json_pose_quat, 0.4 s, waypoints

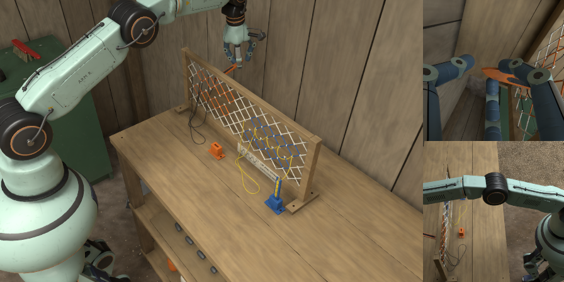R 704 35 1056, 11 -1 -99, -98 13 -11, 29, tips 0 -35 147, 16 7 148, -14 6 148. Base. Camera -58 -832 1742, 44 59 -68, 80 -60 -1
{"arm": {"position": [0.704, 0.035, 1.056], "rotation": [0.038, -0.658, 0.751, -0.042], "gripper": 0.029, "thumb": [0.000, -0.035, 0.147], "index": [0.016, 0.007, 0.148], "middle": [-0.014, 0.006, 0.148]}, "base": [0.000, 0.000, 0.000]}

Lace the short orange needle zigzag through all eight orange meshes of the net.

{"arm": {"position": [0.699, 0.025, 1.082], "rotation": [0.036, -0.658, 0.751, -0.039], "gripper": 0.014, "thumb": [0.000, -0.036, 0.147], "index": [0.009, 0.006, 0.146], "middle": [-0.008, 0.005, 0.146]}}
